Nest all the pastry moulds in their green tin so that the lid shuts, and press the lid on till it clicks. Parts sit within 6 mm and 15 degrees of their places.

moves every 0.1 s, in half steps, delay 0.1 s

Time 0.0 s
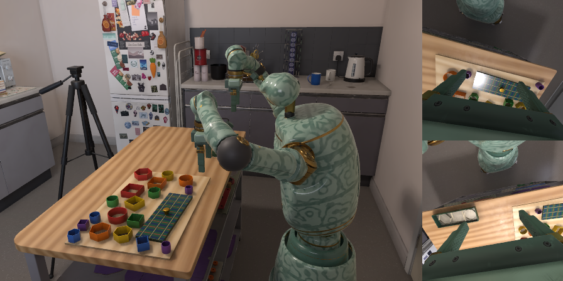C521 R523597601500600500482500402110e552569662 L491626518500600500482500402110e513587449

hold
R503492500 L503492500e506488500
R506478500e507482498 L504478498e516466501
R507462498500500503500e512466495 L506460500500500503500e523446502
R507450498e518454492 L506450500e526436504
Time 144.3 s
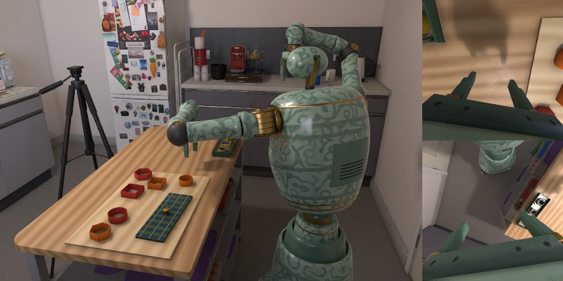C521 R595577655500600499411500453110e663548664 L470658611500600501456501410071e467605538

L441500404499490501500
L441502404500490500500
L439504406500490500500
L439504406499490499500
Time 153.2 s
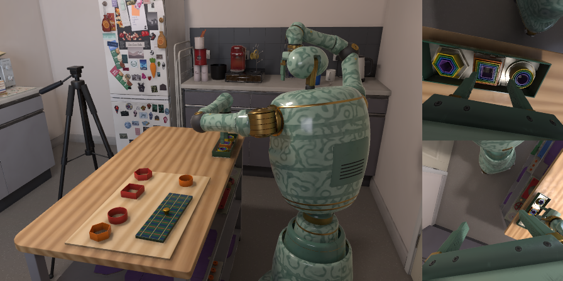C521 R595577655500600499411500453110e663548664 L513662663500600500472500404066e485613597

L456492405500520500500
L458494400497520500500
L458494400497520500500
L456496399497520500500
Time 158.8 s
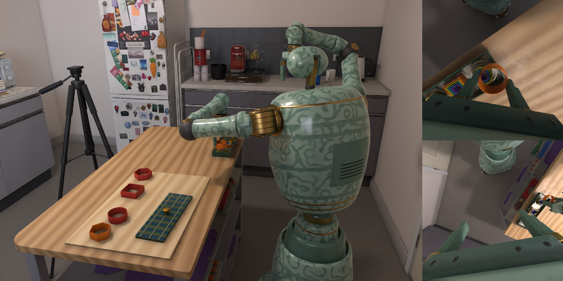C521 R595577656500600500411500453110e663548663 L509658643500600499416499446058e475615580

L505504512
hold
hold
hold
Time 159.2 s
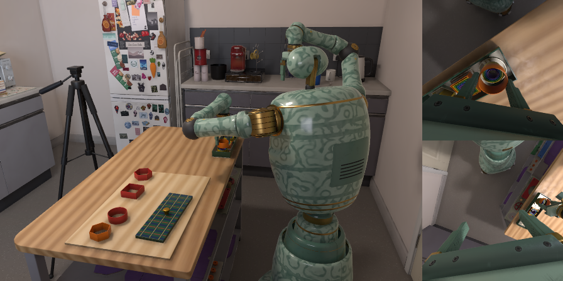C521 R595577655500600500411500453110e663548664 L511659647500600500416500446058e477615584

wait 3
L499500499
hold
hold
L501498499
L501500499
L501508501
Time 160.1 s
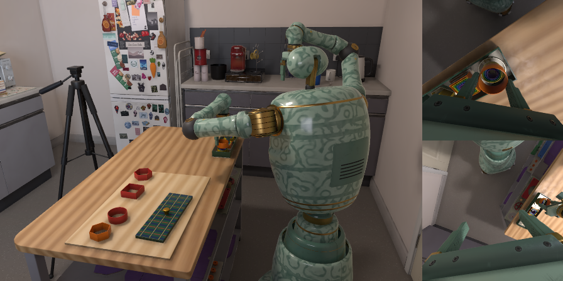C521 R595577655500600500411500453110e663548664 L511659647500600500416500446058e477615583

L500516503
L500522503e506524500
L500526503
L500534500
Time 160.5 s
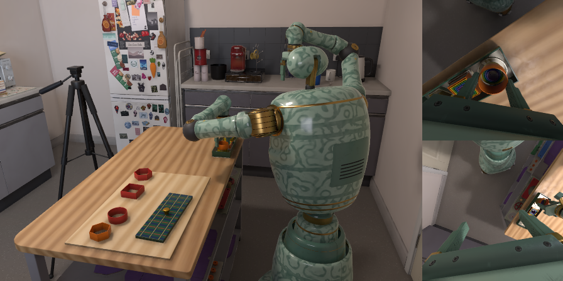C521 R595577655500600500411500453110e663548664 L511662648500600500416500446058e477618584

L501536499
L501526499
L500514500
L500506500
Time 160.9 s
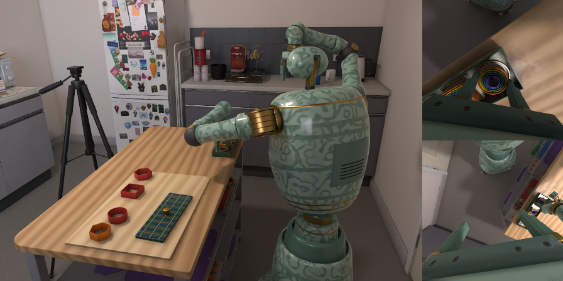C521 R595577655500600500411500453110e663548663 L511669648500600500416500446058e479623583

hold
hold
L500502500500500500510
L500502500500500500507
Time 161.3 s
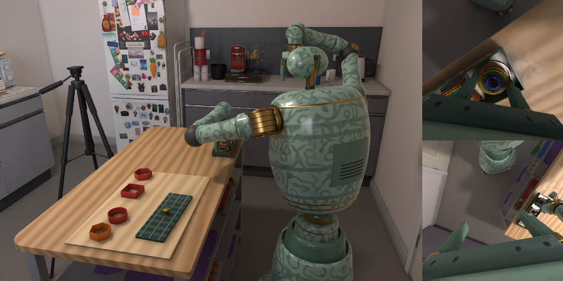C521 R595577655500600500411500453110e663548664 L511670648500600500416500446061e479623583

hold
hold
L500494497
L500472497
